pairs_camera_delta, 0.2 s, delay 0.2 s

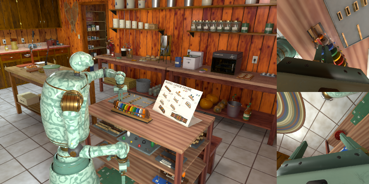R -102 541 1311, 0 94 34, -15 -33 93, 110. L -153 60 1733, -3 88 47, 99 -5 15, 9. Base. Camera 1569, 0 -94 -34

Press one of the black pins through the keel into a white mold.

R: position x=+0 y=+0 z=+0 | L: position x=-1 y=+12 z=+5 rotation rx=-0.1 ry=-0.1 rz=+0.1 grip=-9 | base forward=+0 left=+0 turn_left=+0.0
